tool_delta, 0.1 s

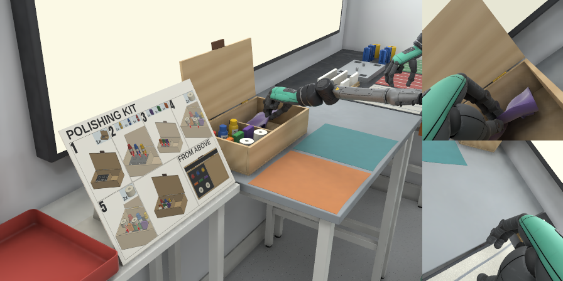R 700 540 1678, 0 100 1, -100 0 1, 46, tips 15 16 124, 24 78 126, 7 78 126, -10 40 66, -21 39 60. L 192 561 1417, -41 87 28, 71 50 -50, 0, tips 15 -36 125, 23 -51 125, 8 -50 126, -10 -42 56, -22 -42 51. Base. Camera 1439, 0 42 91, 100 0 0

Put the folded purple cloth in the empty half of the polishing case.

R500500500500500500499t500500500i500500500r500500500l500500500 L500511504497500500500t503478492i498509496m498511494r500500500l500500500 B500500500
